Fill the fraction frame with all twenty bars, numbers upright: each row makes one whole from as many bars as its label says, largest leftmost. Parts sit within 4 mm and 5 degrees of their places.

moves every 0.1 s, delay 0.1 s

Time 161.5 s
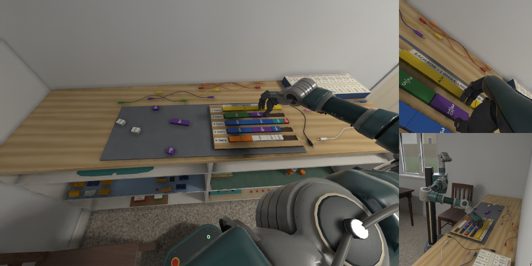C552 R576622379497600506495494600031t515524624i524569625m506569625r490540566l479539560e613559278 E468552

hold
R500499499
hold
R492497498500501500500t499499500i500501500m500502500
R478493497
R460492495500502499500t500499500i500501500m500501500
R446494493500504499500e492500523
R438497493500504499500
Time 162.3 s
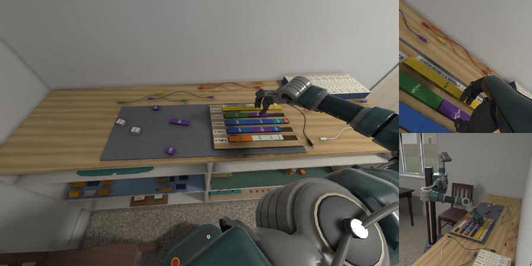C552 R565620378498600506497494600033t515523624i524571625m506571625r490540566l479539560e611559283 E468552

R436498493500504499500
R435500492499504499500
R435500492499505500500
R435500492499504500500
R436499492500504500500
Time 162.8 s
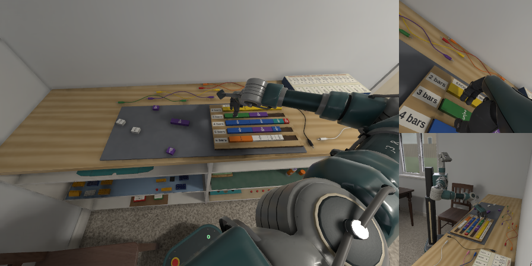C552 R533620374499600505506495600033t515523624i524571625m506571625r490540566l479539560e599554306 E468552

R436499492500504499500e454489548
R436499492500505499500e448487547
R436499492500505499500e444488543
R436499492500504500500
R440500493500504500500
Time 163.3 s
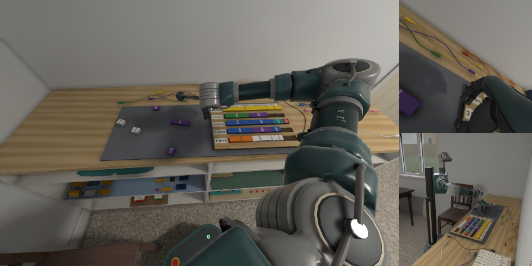C552 R501620371501600505513495599033t515523624i524571625m506571625r490540566l479539560e572550329 E468552

R446502493499504500500
R456505494
R469506495500502500500
R482505496
hold
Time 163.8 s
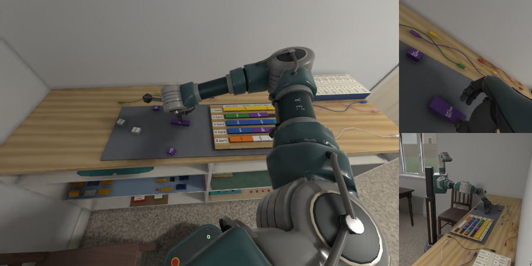C552 R478622368501600504518496598033t515523624i524571625m506571625r490540566l479539560e552551337 E468552

hold
hold
hold
R499509499
R499517500
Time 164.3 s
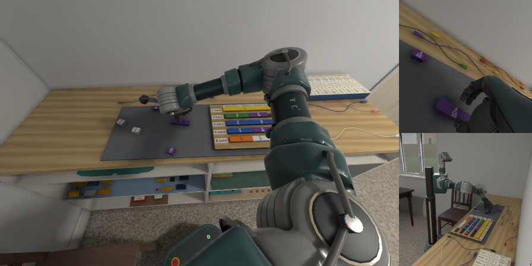C552 R477623368501600504518496598033t515523624i524571625m506571625r490540566l479539560e551551337 E468552

R500518499500500499500
R500512500t500503500i500497500m500497500
Rt500505500i500495500m500495500
Ri500495500m500495500
Rt500504500i500495500m500495500
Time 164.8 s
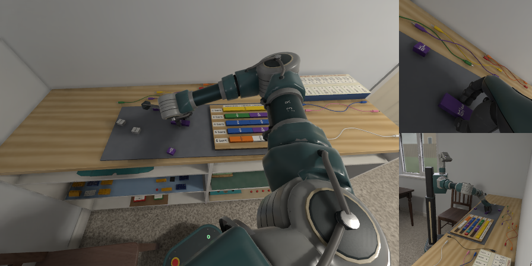C552 R477629369502600504518496598026t515526624i524567625m506567625r490540566l479539560e550554337 E468552

R500498498t500501500i500496500m500496500
R500493498t500507498i500497499m500497499r500500499l500500499
R500487499t501516495i499494497m499495497r500500497l500500497
R500480499t502522493i499491497m499492496l501500497e503488499
R500477499r500500497
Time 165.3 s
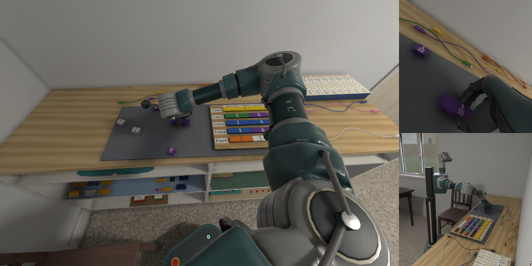C552 R477626369501600504518496598021t515529624i524565625m506565625r490540564l479539558e551551337 E468552

R499482499i499490497m500490496r500500497l501501498
Rr500500497l500500498
Rr500500497l500500498
Ri498490497r500500497l500500498
R502499499
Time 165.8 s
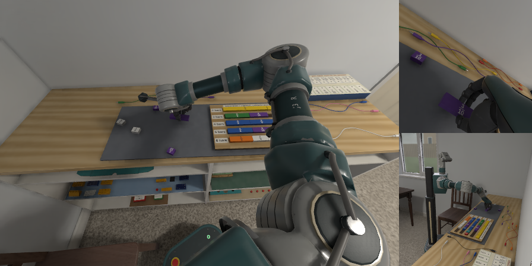C552 R477620369501600504518496598021t515529624i524564625m506565625r490540560l479540555e551549337 E468552

R515496500m499491497r500501497l500501498
R530494501500499500500
R549494503500497500500
R561497504500496500500r499501499l500501499
R567499505500497500500
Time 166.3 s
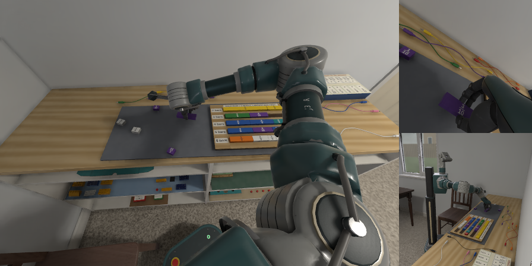C552 R492619370501600504516496599021t515529624i523564625m506565625r490541557l479541552e570549330 E468552

R567499505501497500500
R567499505501496500500r500502499
R567499504500496500500
R567499504500497500500
R567499505500497500500
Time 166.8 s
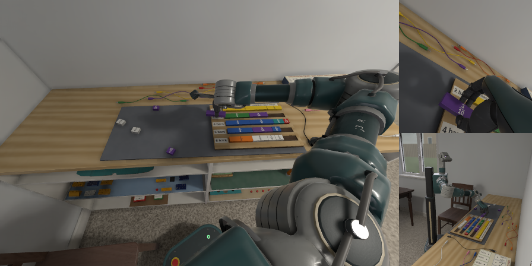C552 R526619373501600505509495599021t515529624i523564625m506565625r490543556l478542551e599554307 E468552

R567500505501497500500
R567500505501497501500e528513448
R567499505501497501500e522514452
R567499505501496500500e516512458
R567499505501496500500e512506464
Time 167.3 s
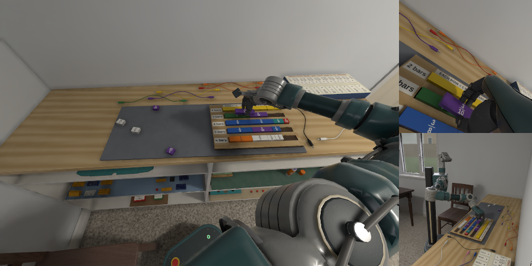C552 R560619376500600505504495600021t515529624i523564625m506565625r490543556l478542551e612560282 E468552

R566500505500497500500e508502473
R561502505500497500500e505502481
R552504504501497500500e503502487
R539507503e501502494
R526509501501499499500
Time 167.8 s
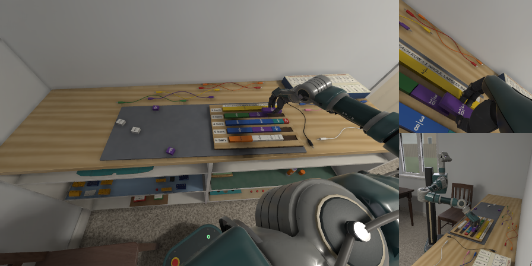C552 R591620379499600506498494600021t515529624i523564625m506565625r490543556l478542551e614561272 E468552

R511506500
R503502499
hold
hold
R498504500499498499500
R497508500499496499500
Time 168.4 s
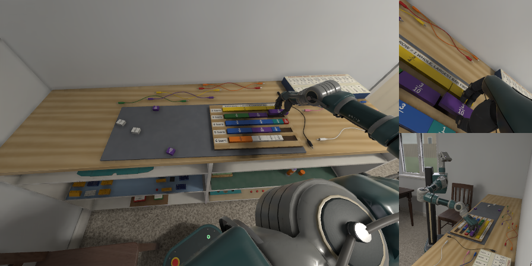C552 R596623379500600506497494600021t515529624i523564625m506565625r490543556l478542551e614562272 E468552

R495507500500497499500
R494503499
R494500499
R496500499
R498502499
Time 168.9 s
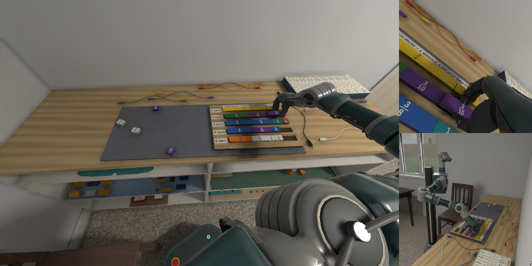C552 R594626379501600506494494600021t515529624i523564625m506565625r490543556l478542551e614561274 E468552

R500504499
R500504499
R500503499t501515496i499493498m500493497
R499502499t500505499i500498499m500498499
Rt500499500i500501500m500501500
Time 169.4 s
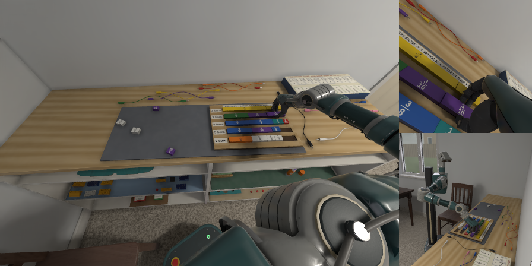C552 R594627379501600506494494600021t515528624i523565625m506564625r490543556l478542551e614561274 E468552

Rt500499500i500501500m500501500
Rt500498500i500502500m500502500
R500501500t500497500i500502500m500502500
R500498500i500502500m500502500
R499491500t500497500
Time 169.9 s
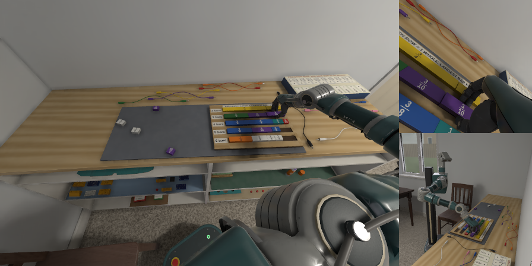C552 R594627379501600506494494600027t515525624i523568625m506568625r490543556l478542551e614561274 E468552

R498485500
R499487499
R499494499i500501500m500501500r500498504l500499502
R499498499r500499503l501497503e500503500
Rm500501500r500498507l500498505e500503500
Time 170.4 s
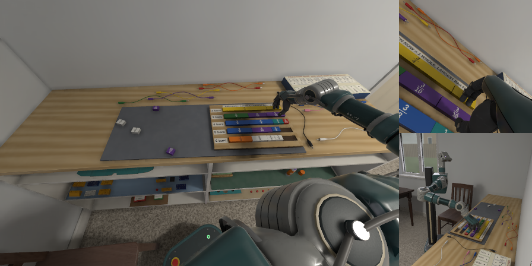C552 R594622380501600506494494600030t515524624i524569625m506569625r490542559l478540553e614560273 E468552

Rm500501500r500500504
R497498499t500499500i500502500m500502500r500500504l500500502
R485495501r500500502l501500502
R470492502r500500502
R453493504500501500500l501500502
